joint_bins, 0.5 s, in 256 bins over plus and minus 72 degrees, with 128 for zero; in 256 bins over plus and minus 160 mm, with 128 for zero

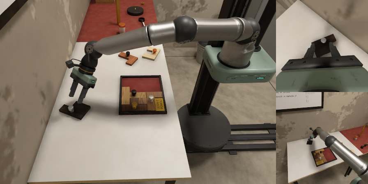R joints 62 72 -46 52 85 53 106, 262 -780 82, 44 -42 -79, -69 -72 -1, 50. Torso joints 468. Camera 866 -541 719, -70 4 -71, 4 100 1

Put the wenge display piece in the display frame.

128 132 126 126 134 126 128 116 128
